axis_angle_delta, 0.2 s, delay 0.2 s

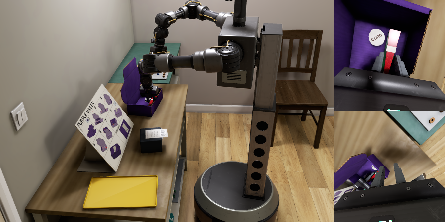R 590 -248 195, 17 14 -98, -47 -86 -20, 26. L 566 -34 31, 0 -34 -94, -100 -2 0, 30. Base. Camera -65 1679 1015, 26 -82 -50, -96 -27 -5

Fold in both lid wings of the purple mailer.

right position: 0.6 3.3 0.6; rotation: -0.14 -0.04 0.99 19.0
left position: 0.1 0.1 5.9; gripper: 2.4
base: 0.0 0.0 0.0
